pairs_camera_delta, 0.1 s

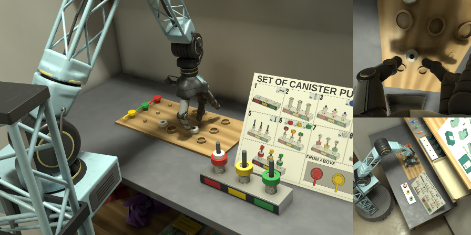R 61 9 1490, 10 88 47, 56 -44 70, 46, tips 0 -36 176, 30 125 157, 0 33 178, -30 116 165. Camera 1637, -10 -87 -48

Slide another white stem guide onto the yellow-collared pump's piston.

position x=-1 y=+4 z=+2 thumb thumb_x=+0 thumb_y=+0 thumb_z=+0 index index_x=+0 index_y=+1 index_z=+0 middle middle_x=+0 middle_y=+0 middle_z=+0 ring ring_x=+0 ring_y=+5 ring_z=-5
